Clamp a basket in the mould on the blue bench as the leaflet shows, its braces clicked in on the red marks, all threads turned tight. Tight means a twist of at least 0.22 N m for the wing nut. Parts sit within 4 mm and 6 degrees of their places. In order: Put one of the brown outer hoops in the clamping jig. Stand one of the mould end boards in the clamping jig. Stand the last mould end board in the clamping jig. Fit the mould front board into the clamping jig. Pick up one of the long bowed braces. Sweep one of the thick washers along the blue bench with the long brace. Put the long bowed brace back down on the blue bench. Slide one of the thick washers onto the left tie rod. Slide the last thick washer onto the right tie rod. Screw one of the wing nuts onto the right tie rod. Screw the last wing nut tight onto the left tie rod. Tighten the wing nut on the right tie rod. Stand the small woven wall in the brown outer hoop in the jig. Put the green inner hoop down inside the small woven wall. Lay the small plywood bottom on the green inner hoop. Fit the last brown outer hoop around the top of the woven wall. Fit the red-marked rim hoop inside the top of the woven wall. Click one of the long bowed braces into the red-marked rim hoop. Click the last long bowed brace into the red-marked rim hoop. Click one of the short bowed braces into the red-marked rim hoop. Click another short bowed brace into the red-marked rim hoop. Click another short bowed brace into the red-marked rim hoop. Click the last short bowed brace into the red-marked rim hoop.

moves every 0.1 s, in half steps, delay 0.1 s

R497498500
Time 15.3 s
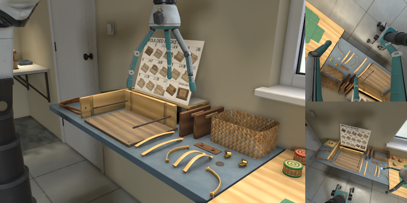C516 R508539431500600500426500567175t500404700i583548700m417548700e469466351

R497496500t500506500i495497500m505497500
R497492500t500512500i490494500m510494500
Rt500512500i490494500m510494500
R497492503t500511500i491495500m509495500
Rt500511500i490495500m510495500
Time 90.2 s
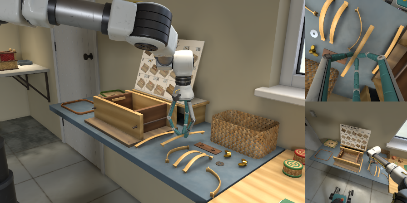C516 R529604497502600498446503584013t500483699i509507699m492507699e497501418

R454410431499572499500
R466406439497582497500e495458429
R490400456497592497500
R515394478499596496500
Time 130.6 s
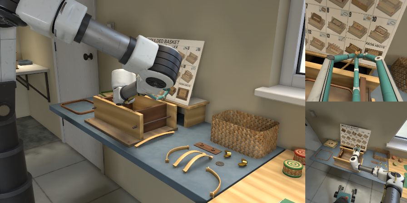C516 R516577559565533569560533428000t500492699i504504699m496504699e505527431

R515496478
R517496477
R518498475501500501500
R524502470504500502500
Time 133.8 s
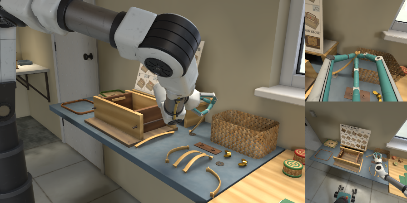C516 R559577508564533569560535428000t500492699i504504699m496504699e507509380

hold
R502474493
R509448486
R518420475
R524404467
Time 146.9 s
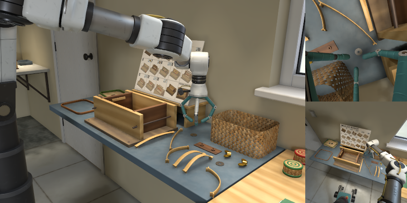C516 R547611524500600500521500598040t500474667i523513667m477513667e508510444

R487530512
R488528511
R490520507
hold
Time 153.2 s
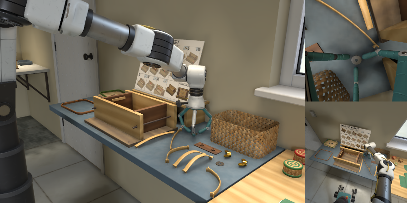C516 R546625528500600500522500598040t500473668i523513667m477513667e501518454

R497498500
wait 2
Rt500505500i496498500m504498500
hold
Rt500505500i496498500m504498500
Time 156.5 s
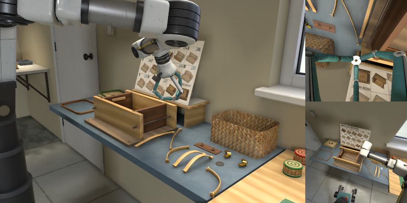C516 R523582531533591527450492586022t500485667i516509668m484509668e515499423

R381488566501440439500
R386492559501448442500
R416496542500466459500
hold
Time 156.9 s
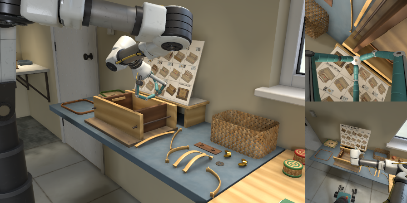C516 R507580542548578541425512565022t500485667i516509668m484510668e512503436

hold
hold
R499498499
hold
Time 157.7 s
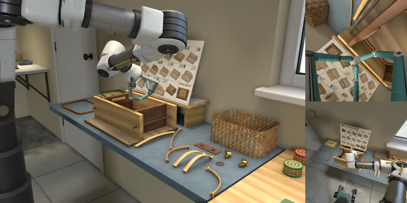C516 R499580546552571547420521557022t500485667i516509668m484510668e508505440

B464540499
B464540499
B469533499
Rt500502499i493499497 B478521500
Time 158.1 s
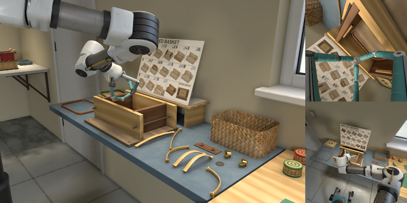C516 R476579547553571546421522557022t500485667i516509668m484510668e486505442

B490508500
hold
hold
R505498493i495495497
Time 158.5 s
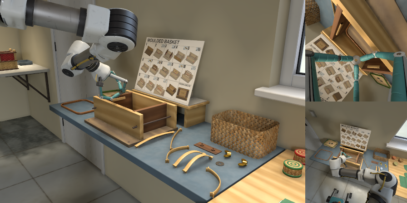C516 R468579547554571546421523557022t500484667i514511668m485510667e479505439

hold
hold
hold
hold
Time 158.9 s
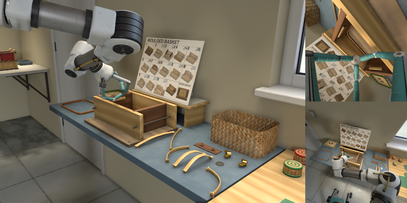C516 R470579545553571547421522557022t500483667i515511668m486509667e479505439

Rt500504498m504498498
hold
hold
R459492500498486477500
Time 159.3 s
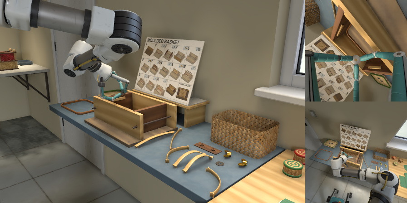C516 R469579546553571546421522557022t500484667i515511668m486509667e479505440

R421488503495472456500i496495497
R384500504491460437500
R375514506487460430500e445532608
R376534511483462429500e427544619
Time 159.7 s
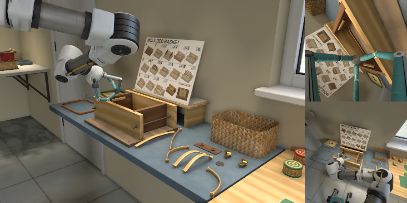C516 R460578547560561552420539546022t500483667i515510667m486509667e476507447

R383546518482466427500e412576606
R394560527480470426500t500505498i496494498m503498499e401610581
R405570536480474423500e390628558
R419578548479480421500e381630542
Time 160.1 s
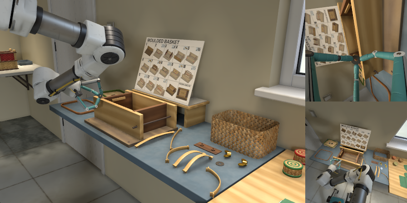C516 R441584550569539561438574524022t500483667i515510667m486509667e462519466

R428584558478484420500e373624530
R434586561476488421500e365620519
R438582557477490426500e365608507
R457556539484494447500e402574500
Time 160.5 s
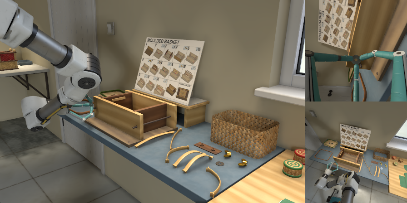C516 R428596560575513565477597508022t500484667i516509668m486509668e440541472

hold
hold
R500500500
hold
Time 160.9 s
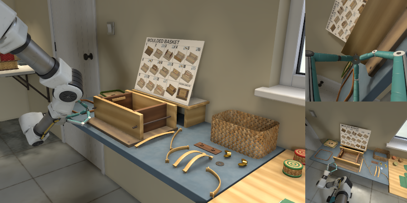C516 R423602565575499566500600501022t500484667i516509668m486509668e427551473

hold
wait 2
R496500501
hold
hold
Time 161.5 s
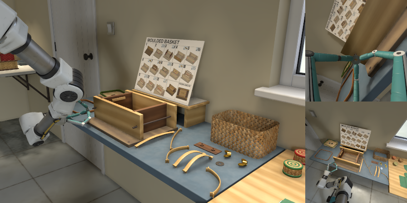C516 R423602565575500566500600501022t500484667i516509668m486509668e428550472

hold
Rt500505497i495495497m502497499
R499498501499500499500
hold
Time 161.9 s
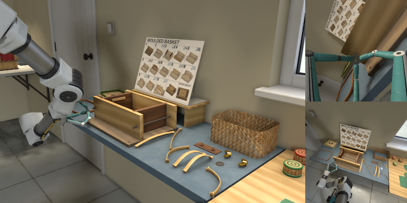C516 R423603565575500566500600501022t500484667i516509668m485509668e427551472

R503496506
R511496515e499508490
R519496521t500504498i496496497m501499499e501512486
R522498521e499514484
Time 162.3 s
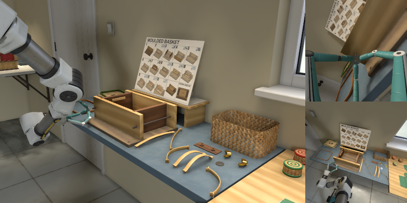C516 R423602566575500566500600500022t500484667i516509668m485508668e427551472

R516498518e500510489
R511498512m502500499e499510490
R507498507e499510490
R507498507e499510490
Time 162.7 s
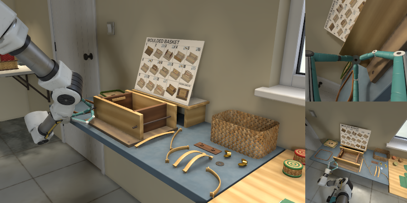C516 R427602569575500566500600500022t500484667i516509668m485508668e427553470

R507498507e499508493
hold
hold
hold
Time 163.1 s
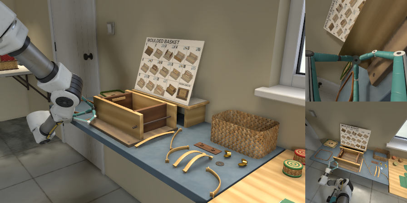C516 R428602570575500566500600500022t500484667i516509667m485509668e427554468

R508498509e499506496
R516498515e498510491
R516498515e500508492
hold
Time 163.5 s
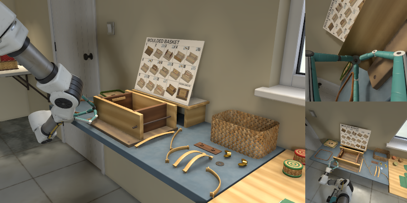C516 R430602572575500566500600500022t500484667i516509667m485509668e427555468

hold
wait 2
Rt500502499i498498499m501499500
Rt500501500i499500500m501500500
Rt500499500i501500500m499501500
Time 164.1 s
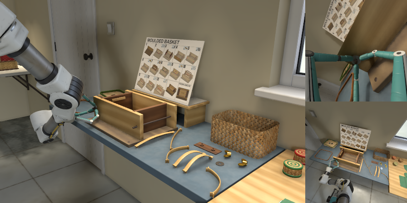C516 R431602573575500566500600500022t500484667i516509667m485509668e427555467

Rt500498500i502501500m498501500
Rt500497500i503501500m497501500
Rt500493500i505503500m495503500
Rt500491500i506504500m493504499
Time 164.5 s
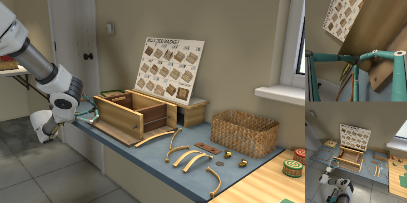C516 R431602573575500566500600500025t500483667i517509668m483510668e427555467

hold
Rm497501500
hold
hold
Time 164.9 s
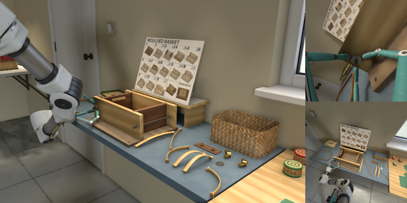C516 R431602573575500566500600500042t500473667i524513668m476514668e427555467

hold
R473498479i499500500m501499500
R455494457
R467472438501502513500
R504446431502502526500
R548424431501506545500
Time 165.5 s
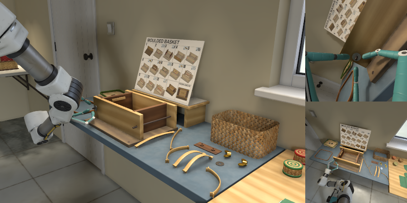C516 R426602567575501566498600500040t500473667i523513668m477513668e428556464

R575416431498508559500e632452416
R592416431496512569500e630446405
R597422432494514573500e619442396
R603434435493518575500
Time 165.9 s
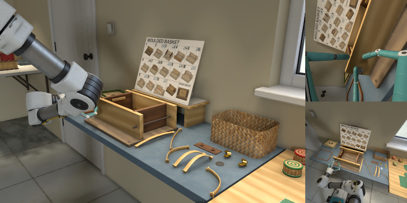C516 R437591555573526563467594499040t500473667i523513668m477513668e449550451

R606442435490522575500
R609454435489526573500
R609460432486530570500
R608470428485534569500
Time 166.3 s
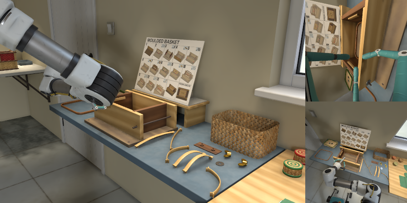C516 R455583543561560552429571501040t500473667i523513668m477513668e465540433

R609476424480536567500
R607484418478538564500e544432430
R605490414475540564500
R600500410472544561500
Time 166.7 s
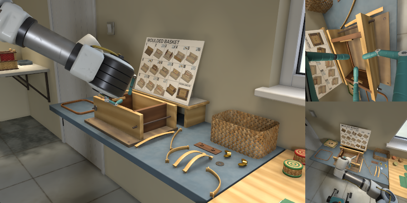C516 R474581529541585534409539513040t500473667i523513668m477513668e474530419

R596508409469546558500
R587522409468546554500
R580534407468548548500
R566554409477550535500
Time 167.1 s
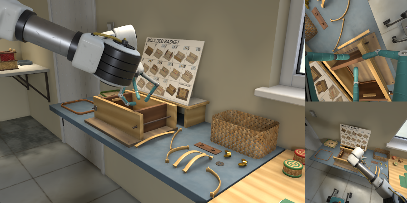C516 R488583514518597514406513531040t500473667i523513668m477513668e478522412

R552572411488550517500
R527596423494546505500
R505606441499538499500
R494580467500524500500
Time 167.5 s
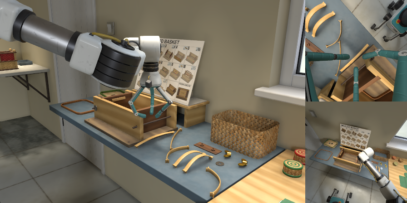C516 R498595496500600500419500559040t500473667i523513668m477513668e477523406

R492542486
R496510498501504499500
hold
hold
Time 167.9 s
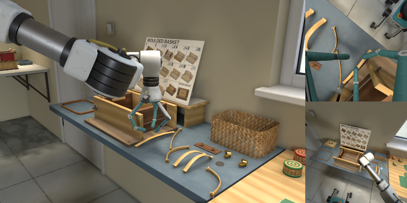C516 R498606492500600500426500567040t500473667i523513668m477513668e475526403

hold
B500498500
B501490500
B502478500
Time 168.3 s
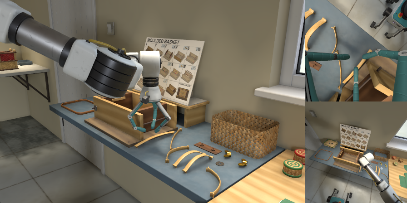C516 R498606492500600500426500567040t500473667i523513668m477513668e475526403

B503466501
B504455501
B505447501
B506442500
